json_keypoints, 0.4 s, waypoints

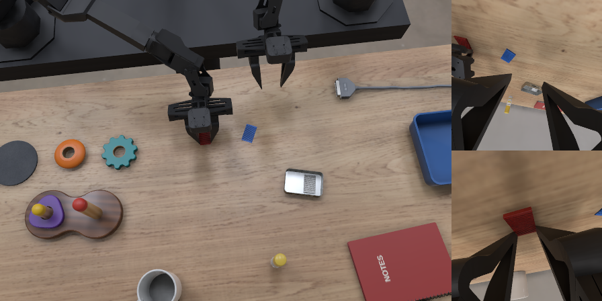R 438 16 15, 51 0 -86, 0 100 0, 27. L 360 187 122, 53 0 -85, 1 100 1, 44. Camera 788 55 894, -34 1 -94, 11 99 -3
{"right": {"points": [377.5, 15.6, 118.8, 438.2, -7.2, 15.1, 438.1, 39.6, 15.3]}, "left": {"points": [296.7, 186.9, 223.9, 360.3, 218.6, 122.1, 359.4, 154.8, 121.7]}}

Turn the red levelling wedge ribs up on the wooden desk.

{"right": {"points": [375.6, 18.0, 118.1, 438.1, -11.0, 15.1, 437.0, 50.9, 15.7]}, "left": {"points": [296.7, 186.8, 223.9, 360.2, 218.4, 122.0, 359.3, 154.6, 121.6]}}
